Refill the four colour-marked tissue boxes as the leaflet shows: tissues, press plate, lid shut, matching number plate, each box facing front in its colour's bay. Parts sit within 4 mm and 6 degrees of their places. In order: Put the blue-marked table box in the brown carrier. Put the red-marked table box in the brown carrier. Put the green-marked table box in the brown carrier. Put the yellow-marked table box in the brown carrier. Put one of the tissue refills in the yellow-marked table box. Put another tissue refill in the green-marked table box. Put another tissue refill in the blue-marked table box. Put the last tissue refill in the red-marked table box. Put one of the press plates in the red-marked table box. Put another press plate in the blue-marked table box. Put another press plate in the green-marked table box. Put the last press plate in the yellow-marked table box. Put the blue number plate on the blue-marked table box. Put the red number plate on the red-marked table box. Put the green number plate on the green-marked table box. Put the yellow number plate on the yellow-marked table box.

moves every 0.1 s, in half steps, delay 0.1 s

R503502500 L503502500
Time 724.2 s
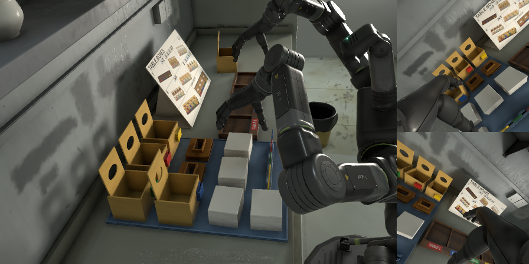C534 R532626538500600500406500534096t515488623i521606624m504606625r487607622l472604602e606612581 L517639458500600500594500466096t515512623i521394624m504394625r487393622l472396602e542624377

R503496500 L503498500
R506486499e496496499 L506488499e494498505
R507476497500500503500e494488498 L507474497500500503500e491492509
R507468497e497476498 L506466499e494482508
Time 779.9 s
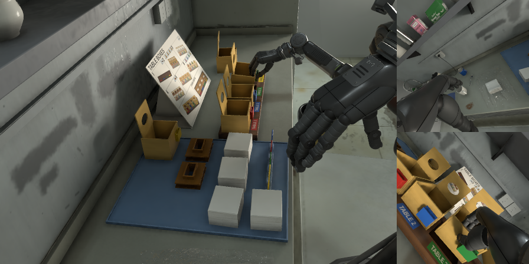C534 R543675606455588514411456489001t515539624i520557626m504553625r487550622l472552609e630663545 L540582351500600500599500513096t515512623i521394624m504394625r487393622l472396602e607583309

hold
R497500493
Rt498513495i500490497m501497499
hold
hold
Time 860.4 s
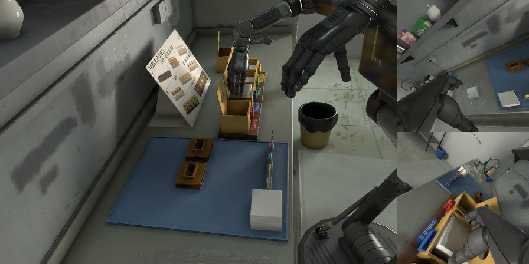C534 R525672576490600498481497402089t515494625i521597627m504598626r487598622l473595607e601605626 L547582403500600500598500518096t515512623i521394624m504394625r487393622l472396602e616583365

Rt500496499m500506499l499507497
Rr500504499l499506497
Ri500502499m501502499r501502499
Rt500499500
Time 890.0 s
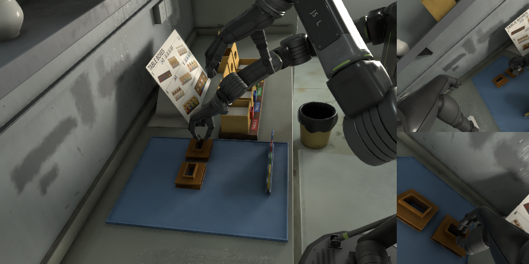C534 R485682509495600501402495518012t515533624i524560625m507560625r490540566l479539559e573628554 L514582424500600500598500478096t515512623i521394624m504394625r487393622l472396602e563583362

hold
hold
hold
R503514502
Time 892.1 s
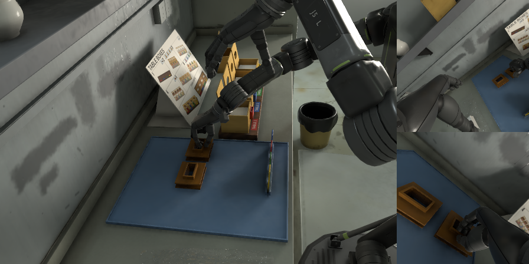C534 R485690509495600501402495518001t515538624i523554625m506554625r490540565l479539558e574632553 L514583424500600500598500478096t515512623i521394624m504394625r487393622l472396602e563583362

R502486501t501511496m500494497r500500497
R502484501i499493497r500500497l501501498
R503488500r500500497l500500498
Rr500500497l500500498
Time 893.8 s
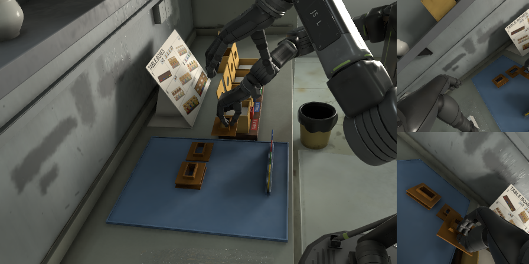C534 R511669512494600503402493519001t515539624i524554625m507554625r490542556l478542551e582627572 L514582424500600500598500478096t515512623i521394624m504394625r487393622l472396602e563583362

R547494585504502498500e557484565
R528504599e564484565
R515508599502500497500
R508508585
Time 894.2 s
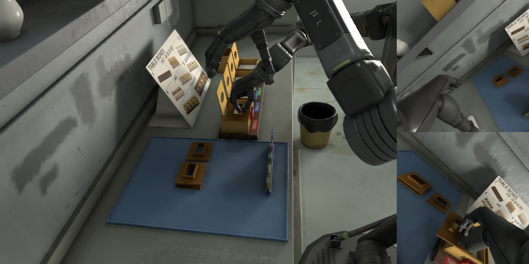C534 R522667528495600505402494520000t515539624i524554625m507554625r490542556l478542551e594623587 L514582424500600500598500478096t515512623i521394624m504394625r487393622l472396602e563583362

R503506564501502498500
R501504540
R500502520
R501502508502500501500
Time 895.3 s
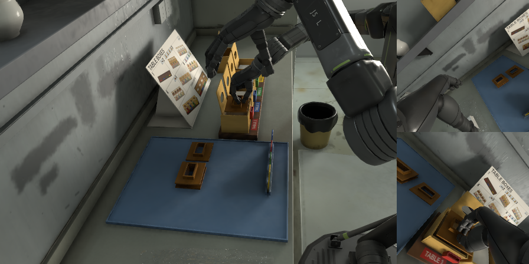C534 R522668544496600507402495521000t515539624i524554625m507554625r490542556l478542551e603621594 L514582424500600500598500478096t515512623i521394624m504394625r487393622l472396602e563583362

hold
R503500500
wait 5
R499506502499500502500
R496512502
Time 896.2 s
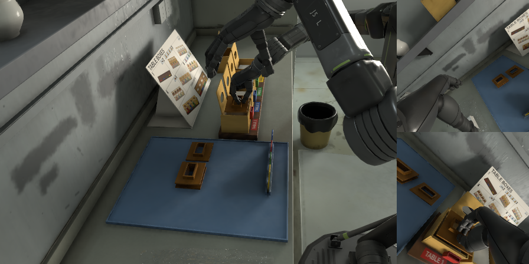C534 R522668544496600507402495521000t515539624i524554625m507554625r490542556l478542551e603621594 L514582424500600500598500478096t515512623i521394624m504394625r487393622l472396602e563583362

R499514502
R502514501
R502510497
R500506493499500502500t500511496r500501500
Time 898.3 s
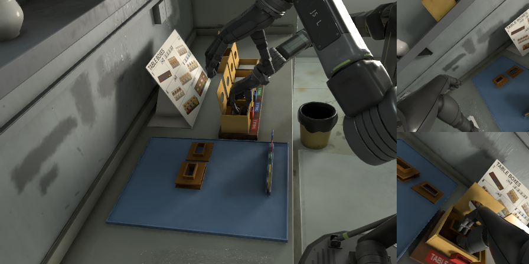C534 R521678544494600500402494521008t514535624i524558625m507558625r490543556l478542551e605626593 L514582424500600500598500478096t515512623i521394624m504394625r487393622l472396602e563583362

Rt501499500r500498506l500499504
Rr500499504l501497506
R503496500r500500502l501498503e498488503
R503486500r500500502l500500502
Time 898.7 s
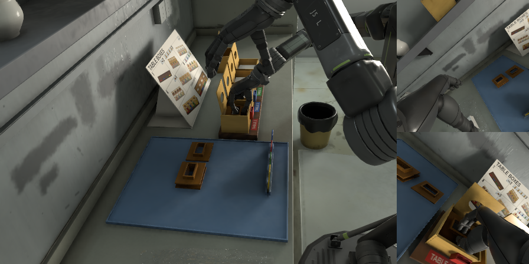C534 R521678544494600500402494521011t515534624i524560625m507560625r490541561l478540556e605626593 L514582424500600500598500478096t515512623i521394624m504394625r487393622l472396602e563583362

R502480501t500499500l500500502
R502486501r500500502
R502492501r500500502
Rr500500502l501500501
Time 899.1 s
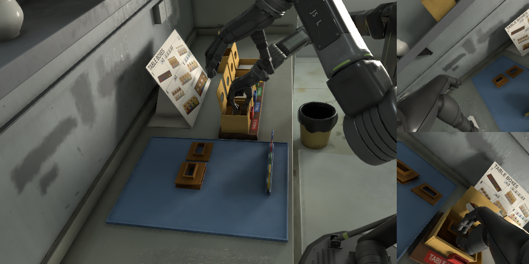C534 R521674544494600500402494521012t515533624i524560625m507560625r490541563l478540558e605624594 L514582424500600500598500478096t515512623i521394624m504394625r487393622l472396602e563583362

Rr500500502
R503500500l501499501
hold
R502490501
R502470501
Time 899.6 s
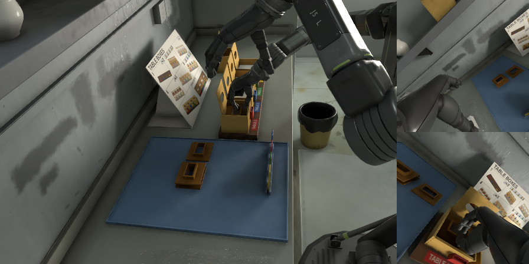C534 R521674544494600500402494521012t515533624i524560625m507560625r490541566l479539560e605624594 L514582424500600500598500478096t515512623i521394624m504394625r487393622l472396602e563583362

R498460489
R492464467
R482474440
R472484416500498500500
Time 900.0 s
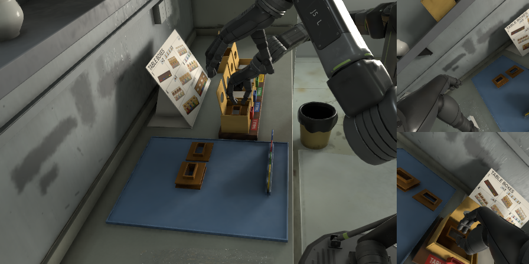C534 R520666539494600500402494521012t515533624i524560625m507560625r490541566l479539560e602622593 L514582424500600500598500478096t515512623i521394624m504394625r487393622l472396602e563583362

R460498405e423504435
R449516409e425506426
R440534422500498500500
R430552443
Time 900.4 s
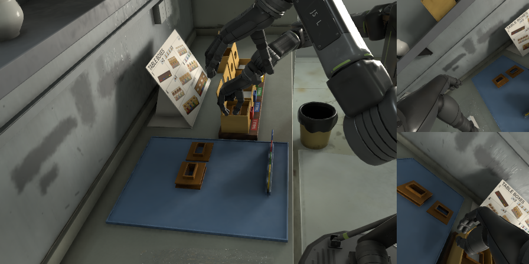C534 R510667519494600500402494520012t515533624i524560625m507560625r490541566l479539560e587623580 L514582424500600500598500478096t515512623i521394624m504394625r487393622l472396602e563583362

R425564461500498500500
R423570474
R430562484
R444550489500498503500
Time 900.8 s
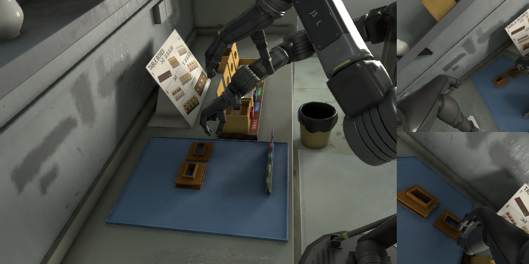C534 R493680510496600501402496519012t515533624i524560625m507560625r490541566l479539560e577628563 L514583424500600500598500478096t515512623i521394624m504394625r487393622l472396602e563583362

R461534492
R478520496
R492510501
R498504503
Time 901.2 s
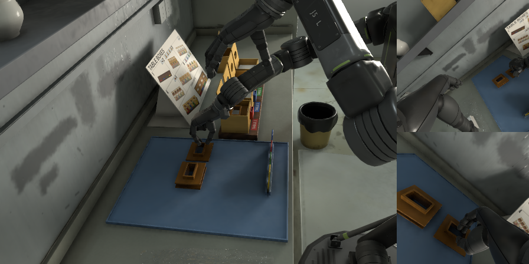C534 R485686508495600501402495518012t515533624i524560625m507560625r490541566l479539560e574631554 L514583424500600500598500478096t515512623i521394624m504394625r487393622l472396602e563583362

hold
R502502501500500500500
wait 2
R503514502500502500500
R505526503e500504497
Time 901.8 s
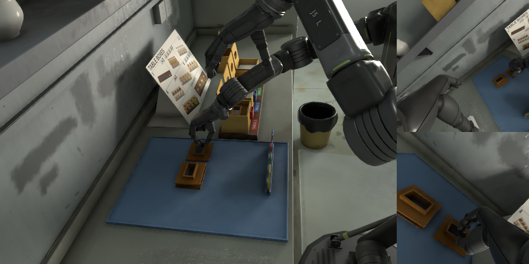C534 R485687508495600501402495518012t515533624i524560625m507560625r490541566l479539560e574631553 L514582424500600500598500478096t515512623i521394624m504394625r487393622l472396602e563583362

R505532503
R503528502
R502522501
R502512501
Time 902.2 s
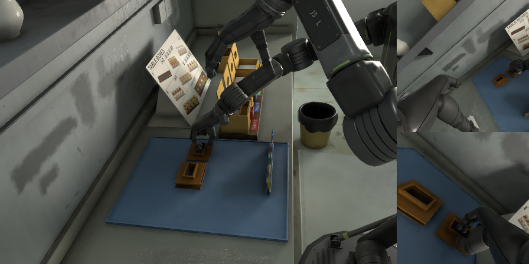C534 R485692509495600501402495519012t515533624i524560625m507560625r490541566l479539560e574633552 L514583424500600500598500478096t515512623i521394624m504394625r487393622l472396602e563583362

hold
R503504502500502500500
Rt500501500i500498500m499498500
Rt500504500i500495500m499495500
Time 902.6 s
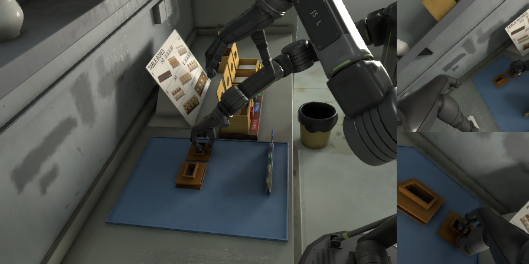C534 R485694508495600501402495519012t515533624i524560625m507560625r490541566l479539560e574634552 L514582424500600500598500478096t515512623i521394624m504394625r487393622l472396602e563583362

Rm500495500
Rt500503500i500495500m500495500
Rt500503500i500495500m500495500
Rt500504500i499500500m500501500
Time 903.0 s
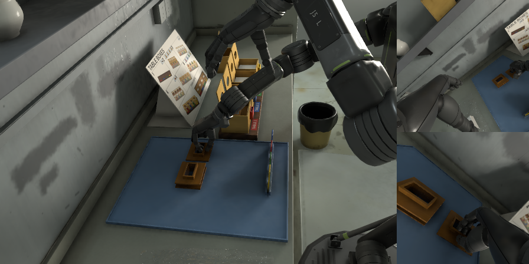C534 R485694509495600501402495519004t515536624i524556626m506555625r490541566l479539560e574634551 L514582424500600500598500478096t515512623i521394624m504394625r487393622l472396602e563583362

Rt500501499i499498499m500499499
Rt501506498i499496498m500497498r500500499l500500499
Rt501510496i499493497m499493497r500500497l500500497
Rt501512496l501500497
R502500501r500500497
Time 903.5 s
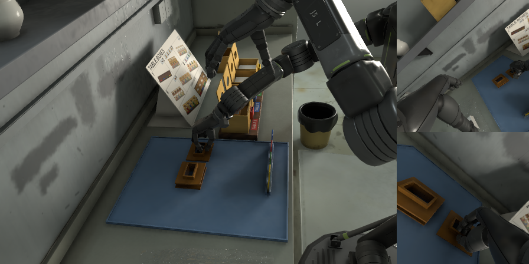C534 R485694509495600501402495520001t515538624i524554625m506554625r490541564l479539558e574634551 L514583424500600500598500478096t515512623i521394624m504394625r487393622l472396602e563583362

R502492501r500500497l501501497
R502486501
R502484501r500500497l500500498
R502490501r500501497l500500498
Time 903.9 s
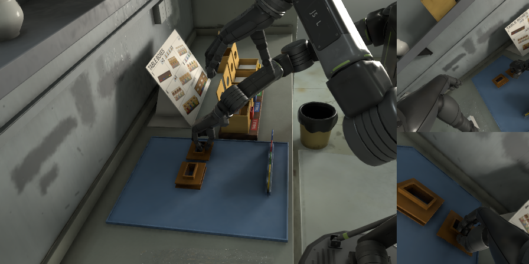C534 R485693509495600501402495520001t515538624i524553625m506554625r490540561l479540555e574633552 L514583424500600500598500478096t515512623i521394624m504394625r487393622l472396602e563583362

R502496501
hold
Rr500501498l500501499
hold
R504498501
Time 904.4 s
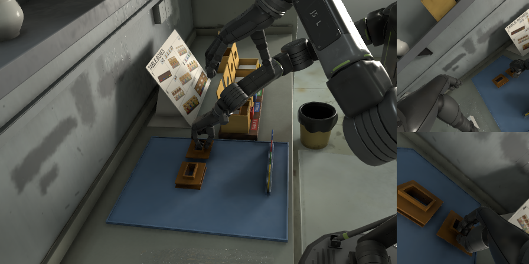C534 R485691509495600501402495520001t515538624i524553625m506554625r490542557l479540552e574633552 L514582424500600500598500478096t515512623i521394624m504394625r487393622l472396602e563583362

R517484500r499501499l500501499
R533470499
R556454498
R574444499e519480556
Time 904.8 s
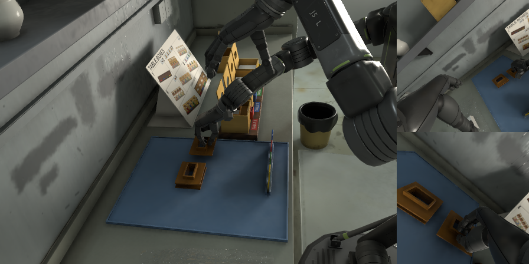C534 R490687508495600501402495520001t515538624i524553625m506554625r490543556l478542551e575632556 L514583424500600500598500478096t515512623i521394624m504394625r487393622l472396602e563583362

R584438506e521474560
R588438511501500498500
R587442523502500497500
R585446536
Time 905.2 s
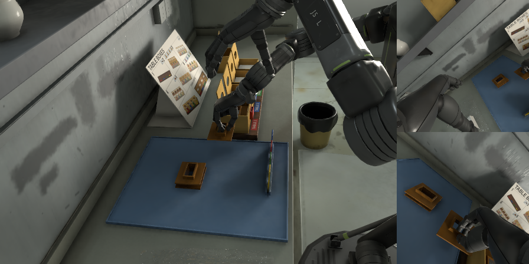C534 R508673510494600502402494520001t515538624i524553625m506554625r490543556l478542551e580628568 L514582424500600500598500478096t515512623i521394624m504394625r487393622l472396602e563583362

R577456558502500497500
R566466577e556470572
R550480592502498497500
R534492603504498498500
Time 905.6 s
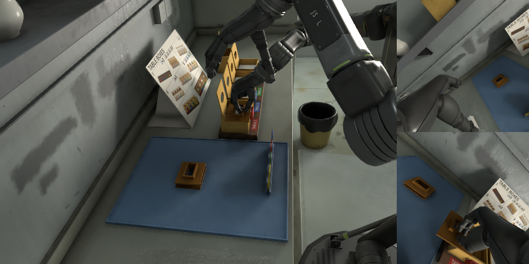C534 R523664524495600503402495519001t515538624i524553625m506554625r490543556l478542551e590623583 L514582424500600500598500478096t515512623i521394624m504394625r487393622l472396602e563583362

R522504607
R516510608501500498500
R512512607501500498500e570478543
R508514609e568478536
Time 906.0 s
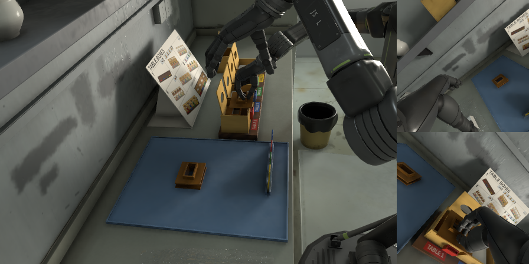C534 R527665547496600505402496519001t515538624i524553625m506554625r490543556l478542551e606620596 L514582424500600500598500478096t515512623i521394624m504394625r487393622l472396602e563583362

R507514606503500500500e561480529
R509514600
R511512581
R511508560
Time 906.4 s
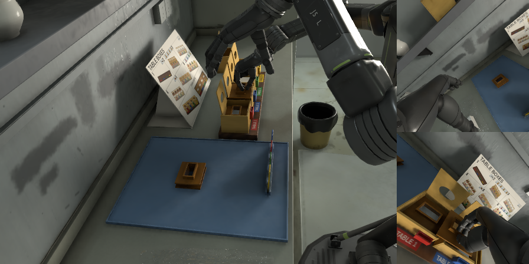C534 R528667569497600506402496519001t515538624i524553625m506554625r490543556l478542551e620616603 L514582424500600500598500478096t515512623i521394624m504394625r487393622l472396602e563583362

R508506537503502500500
R505502521
hold
hold
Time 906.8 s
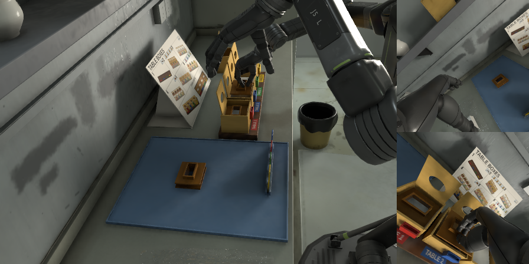C534 R529668577497600507402496519001t515538624i524553625m506554625r490543556l478542551e625614605 L514582424500600500598500478096t515512623i521394624m504394625r487393622l472396602e563583362

R501502498
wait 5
R498506499
R497510498
R497514498
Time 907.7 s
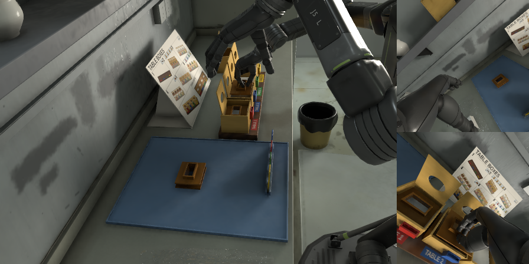C534 R529669577497600507402496519001t515538624i524553625m506554625r490543556l478542551e625615605 L514582424500600500598500478096t515512623i521394624m504394625r487393622l472396602e563583362

R498514499
R501510496
R502506494
R502510497496500502500
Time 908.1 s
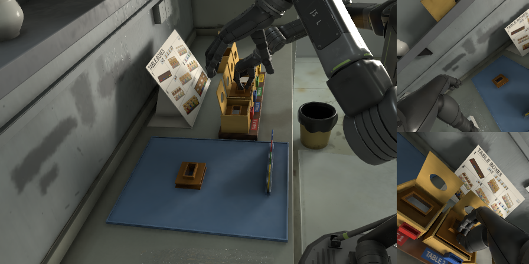C534 R528671576497600507402496519001t515538624i524553625m506554625r490543556l478542551e624616604 L514582424500600500598500478096t515512623i521394624m504394625r487393622l472396602e563583362

R502518501490500503500
R502526504492500501500
R499528504494500501500
R499524502
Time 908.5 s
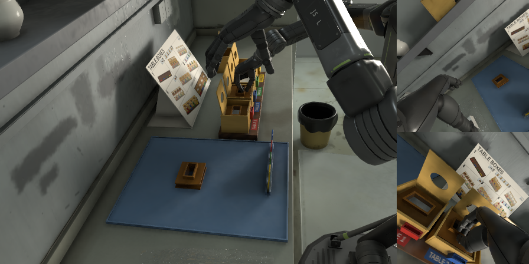C534 R528674576496600503402496520001t515538624i524553625m506554625r490543556l478542551e625617604 L514582424500600500598500478096t515512623i521394624m504394625r487393622l472396602e563583362

R500514500
R502508501
hold
R501502498
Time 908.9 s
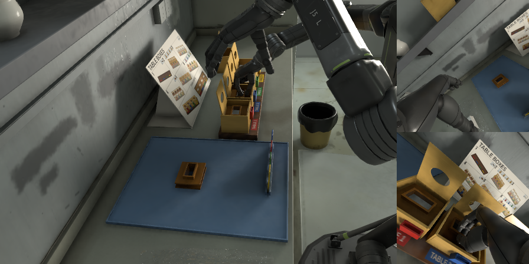C534 R528678576496600501402496520001t515538624i524553625m506554625r490543556l478542551e625618604 L514582424500600500598500478096t515512623i521394624m504394625r487393622l472396602e563583362

hold
Rt500509497i499496499m500496498
Rt500503499i500499499m500499499
Rt500499500i500501500m500501500
Rt500499500i500501500m500501500
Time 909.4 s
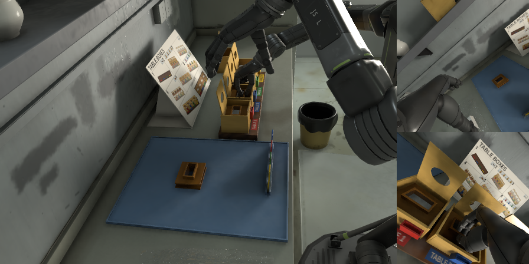C534 R528678576496600501402496520001t515538624i524554625m506554625r490543556l478542551e625618604 L514582424500600500598500478096t515512623i521394624m504394625r487393622l472396602e563583362

Rt500498500i500502500m500502500
Rt500498500i500502500m500502500
Rt500498500i500503500m500502500
Ri500504500m500504500r500498502l500499502
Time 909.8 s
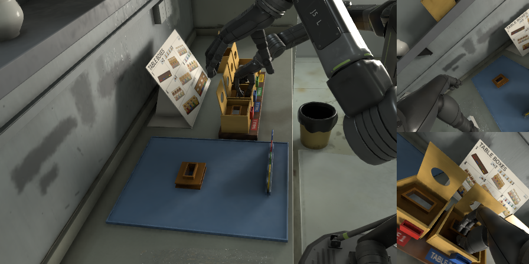C534 R528678576496600501402496520006t514535624i524556625m506556625r490543556l478542551e625618604 L514582424500600500598500478096t515512623i521394624m504394625r487393622l472396602e563583362

R503498500r500498506l500499503
R503490500r500500505l501497504
R500482500r500500503l501499505
R500482500i499501500m501500500r500500502
